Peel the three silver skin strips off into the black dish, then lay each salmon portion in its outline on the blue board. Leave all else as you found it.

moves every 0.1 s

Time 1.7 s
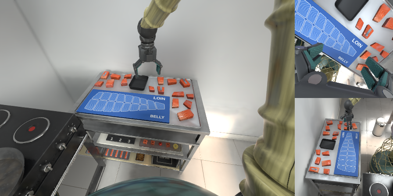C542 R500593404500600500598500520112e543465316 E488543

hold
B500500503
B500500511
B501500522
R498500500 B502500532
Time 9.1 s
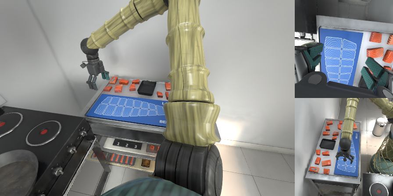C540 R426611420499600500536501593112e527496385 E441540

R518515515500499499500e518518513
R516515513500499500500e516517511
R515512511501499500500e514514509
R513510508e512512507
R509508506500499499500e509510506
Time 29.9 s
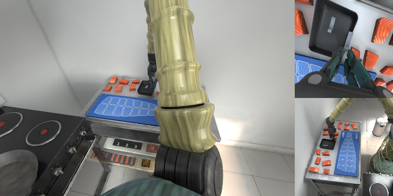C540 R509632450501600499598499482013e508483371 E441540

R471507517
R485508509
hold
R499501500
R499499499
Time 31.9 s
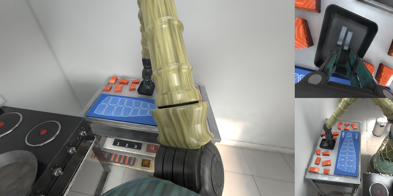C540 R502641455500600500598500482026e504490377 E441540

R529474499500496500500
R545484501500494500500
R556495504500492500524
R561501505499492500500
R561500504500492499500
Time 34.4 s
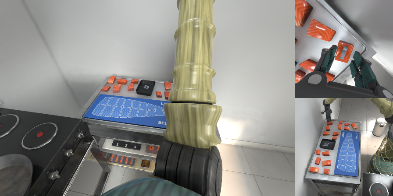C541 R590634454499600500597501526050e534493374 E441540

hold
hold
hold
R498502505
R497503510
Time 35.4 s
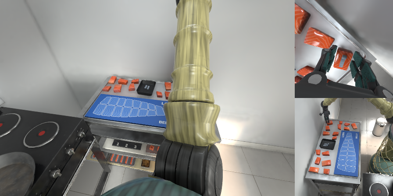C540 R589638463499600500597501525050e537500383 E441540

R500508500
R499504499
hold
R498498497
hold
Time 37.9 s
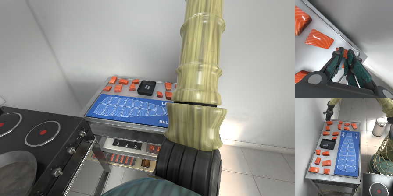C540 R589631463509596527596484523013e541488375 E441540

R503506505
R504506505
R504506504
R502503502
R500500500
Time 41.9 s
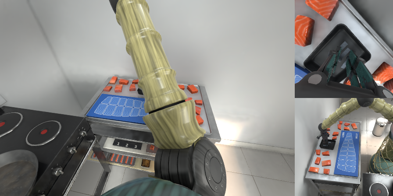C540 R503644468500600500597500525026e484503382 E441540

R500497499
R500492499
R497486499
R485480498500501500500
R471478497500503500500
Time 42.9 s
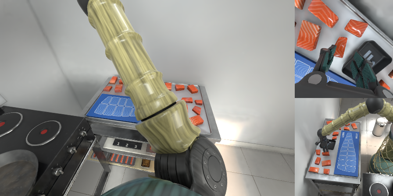C540 R471634466500600500599500513065e462503370 E441540

R440499495500506500500
R441503495500506500500
R447506496500506500500
R463510497500504501500
R480512499500502501500e489513499
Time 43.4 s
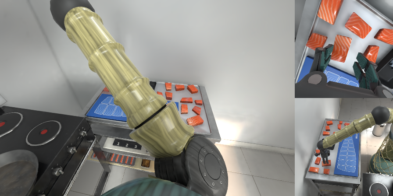C540 R443637464501600500600499503069e447511364 E441540

R493508500
hold
R501499499
hold
hold
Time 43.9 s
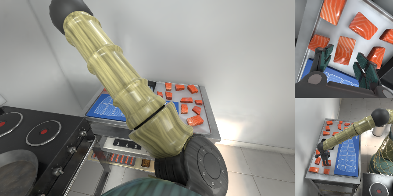C540 R440639464500600499600500502069e445513364 E441540

hold
R500499499
R499497498
R499495497
R499495497
R499497497
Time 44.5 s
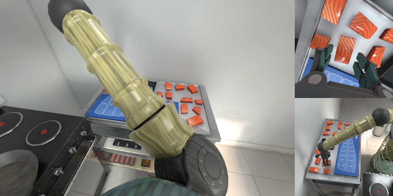C540 R440638463500600499600500502069e445512363 E441540

hold
hold
R500500501
R501508504501501500500
R501516506
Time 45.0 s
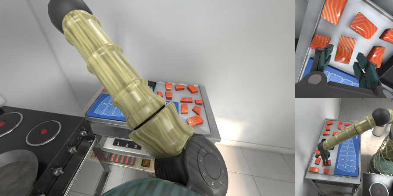C540 R440639464500600500600500502069e445513364 E441540

R501521505
R500521502
R499516499
R500510499
R500505499
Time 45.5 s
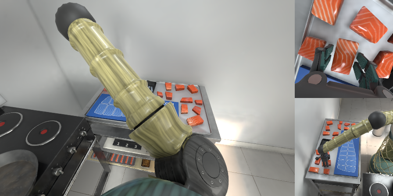C540 R440649465500600500600500501069e445519368 E441540

R500502499500500500483
hold
hold
hold
R500497500
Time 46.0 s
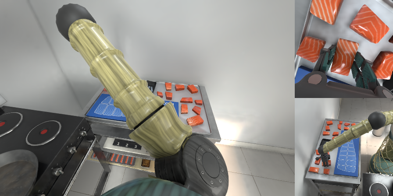C540 R440649465500600500600500501054e444519368 E441540

R500483500e499492494
R500467498500498500497e501482488
R499462491500490500500e507473486
R499466483500480500500e510469485
R499479475500469500500e514468486
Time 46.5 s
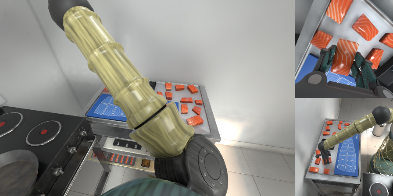C540 R440635462500600500599500517054e447509362 E441540

R499491470500461499500e518469489
R498497468500458499500e521472492
R498498467500457500500e523474494
R498499466499457500500
R498499467499457499500
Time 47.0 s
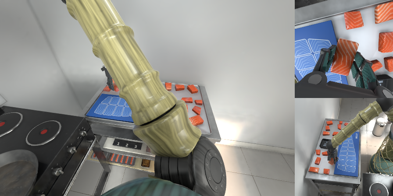C540 R439633444500600500557500582054e459493357 E441540

R498499468500457499500
R498500467500457500500
R498499467499458500500e525483499
R498499467499458500500
R497500467499457500500
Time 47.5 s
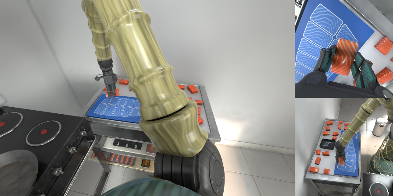C540 R438633426500600500477500597054e473483356 E441540

R498499467500457500500
R498499467500458500500
R498499467500458499500e520492501
R498501468499458499500e518494502
R498502470499461500500
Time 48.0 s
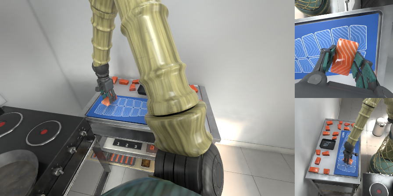C540 R437633408500600500413500550054e485477357 E441540

R499504477500471500500
R499506486500482500500
R499505493499491500500
hold
hold
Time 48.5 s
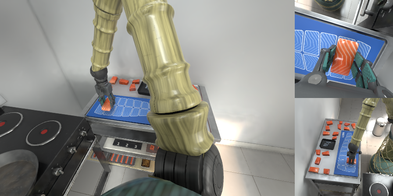C540 R436636401500600500402500519054e489477359 E441540

R500498499
hold
hold
R500513499
R500525499500499500500
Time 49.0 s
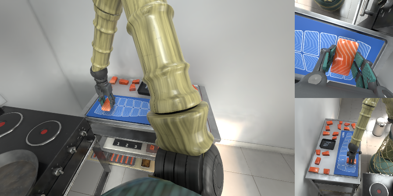C540 R436638401500600500402500520054e488479360 E441540

R499525500
R500517500
R501508499
R501503498501500500511
R500501499
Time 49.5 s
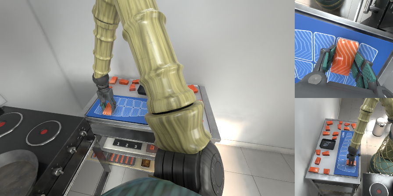C540 R436646401500600500402500519060e483484364 E441540

hold
hold
R500497500
R500486499
R499475502
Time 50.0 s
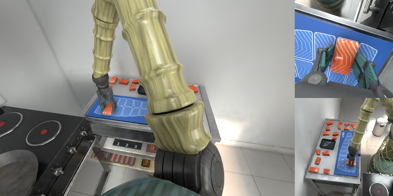C540 R436644401500600500402500519065e485482362 E441540

R496473514
R492479529e510500505
R486489545e503512516
R483496556500501500495e499522524
R482499559500501500500e497527527
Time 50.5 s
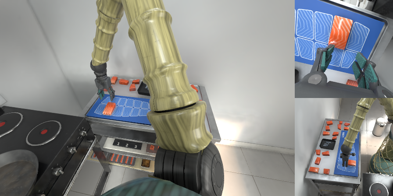C540 R431635420500600500402500519061e489485368 E441540

R483499559500501500500e495529527
R482500559
R482501559
R482503558
R483505553501501500500
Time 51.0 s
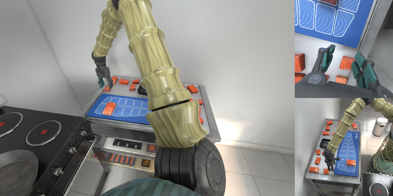C540 R421635453500600499402500520060e485503383 E441540

R488508539
R493511522
R497507508
R498501501
R499499499
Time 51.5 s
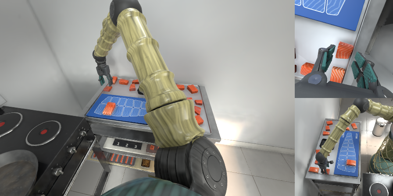C540 R418639465500600499402501521060e482513388 E441540

hold
hold
hold
hold
R499499498
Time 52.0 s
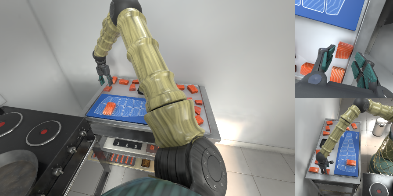C540 R418639465500600500402500521060e482513388 E441540

hold
hold
hold
R500509500
R500519500
R501520501
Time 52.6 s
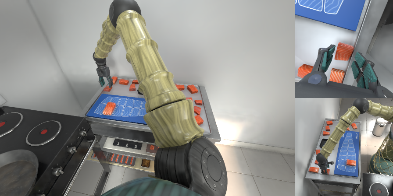C540 R417643465500600500402500521060e481516389 E441540

R501514501
R502507499
R503501498
R507499497
R512499497
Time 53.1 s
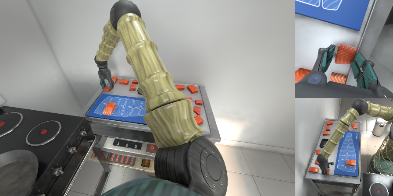C540 R419647464500600500402500521060e481517390 E441540

R512499497
R509500497
R504503498
R501505499500500500485
R500506500
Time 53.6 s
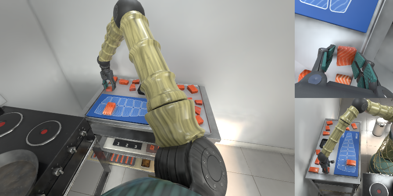C540 R423648464499600500402499521058e484516391 E441540

R501503500
R501490500
R502474498500502499500e502483491
R508464491500511500500e503471483
R517465482500521500500e505464478
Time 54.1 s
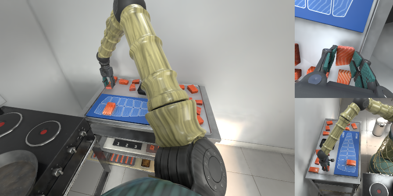C540 R425639462499600500404499528048e486508386 E441540

R527477473500533500496
R533490467500541499500
R536497465499544499500
R536499465499545500500
R537499464499546500500e488475469
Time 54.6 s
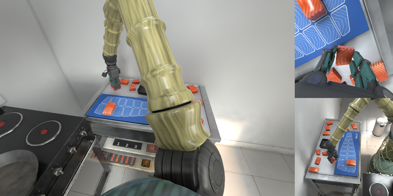C540 R442633445499600500449499586048e486489371 E441540

R537499464499546499500
R536499465500546499500
R536499465500545500500
R536500464499545500500
R536500465499545500500
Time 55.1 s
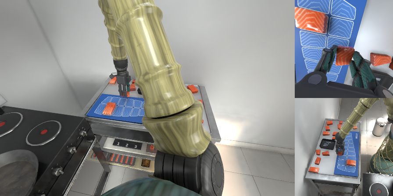C540 R462633426499600501534500594048e480478355 E441540

R536500465499545499500e484489474
R536499465499545499500e484491475
R535499464499545500500e487492477
R536500465500545500500e489493480
R536501466500544499500e491495483
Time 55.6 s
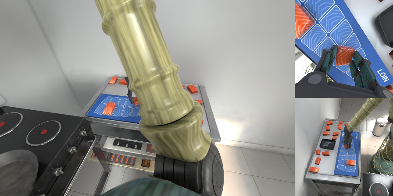C540 R482633406499600501594500534048e474473343 E441540

R533502468499541500500e492497487
R525505475499531500500e494500495
R516507484499520499500
R508506492499510499500
hold
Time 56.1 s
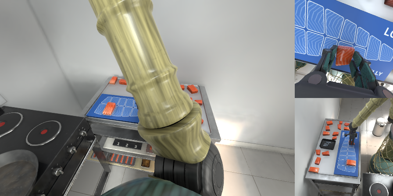C540 R494636395500600500599500484046e472472340 E441540

hold
hold
hold
hold
R497501497500499500518
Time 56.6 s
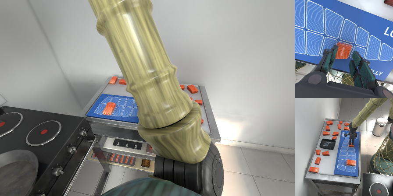C540 R494636395500600500599500484044e472472340 E441540

R495502495500498500500
R496501496
hold
hold
hold
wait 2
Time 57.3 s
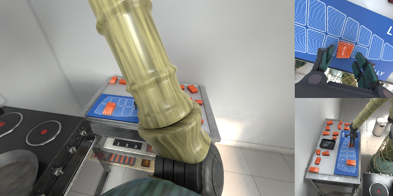C540 R493636394500600500599500485062e472472340 E441540

R500513499
R500524499
R500524501500499500500
R500517501
R500508498
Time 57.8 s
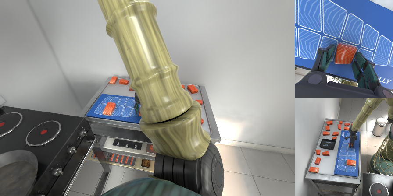C540 R493646394500600500599500486062e476476350 E441540

R500502498
hold
hold
R500500500500500500483
hold
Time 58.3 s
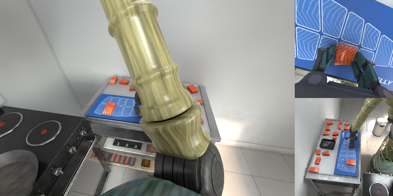C540 R493646394500600500599500486062e477477351 E441540

R500499499
hold
R500497499500500500494
R500486499
R500475500500501501500
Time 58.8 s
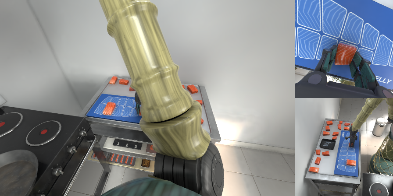C540 R493644393500600500599500486047e476475348 E441540

R501474500501506500500
R502480500501510500500e483495478
R501491500500507500500e488500488
R500498501e496501497
hold
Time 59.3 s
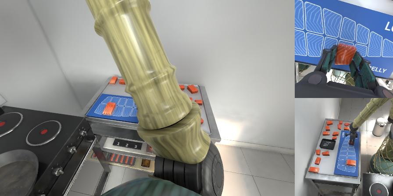C540 R494636394500600500597500476047e471472339 E441540

hold
R500512499500499500500
R500525499500498500500
R501525501
R501518501
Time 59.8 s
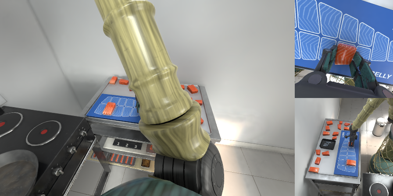C540 R494644394500600500598500478047e475476348 E441540

R499508498
R499502498500500500511
hold
hold
hold
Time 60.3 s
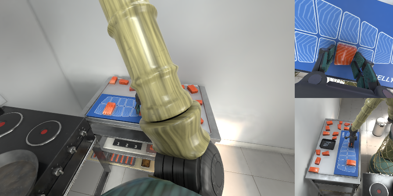C540 R494646394500600500598500478058e476477351 E441540

R500498499
R500489499
R503479499
R516475495500497500500
R531476492500494500500
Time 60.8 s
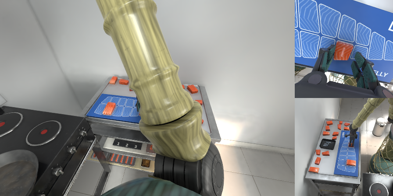C540 R497639393500600500598500480058e477473345 E441540

R548485490500492500500e537483497
R559494487500490499540e550487507
R562499485500488499540e558489511
R563500485500488499540e559492510
R564500485500489499524e558495507
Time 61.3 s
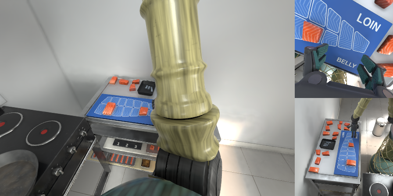C540 R527635386499600500600501499101e506465347 E441540

R564500485500489499500e555496503
R564501485500488499500
R563501485500489498500
R561505486500489498500e542504502
R555509487499490498500e528510512
